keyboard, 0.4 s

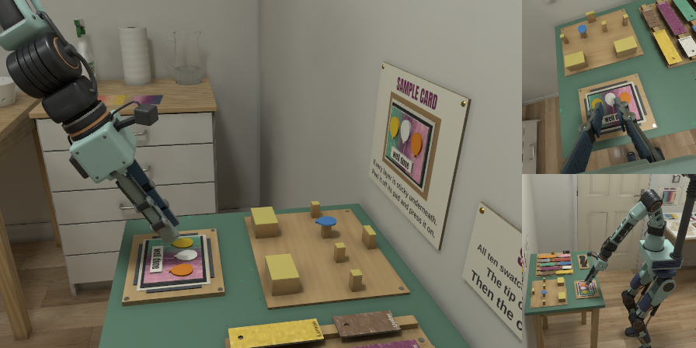R -147 357 605, 46 88 8, 17 1 -99, 27. Camera 428, 0 41 91, 100 -1 0

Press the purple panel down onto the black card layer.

> d2 f29 w1 x4
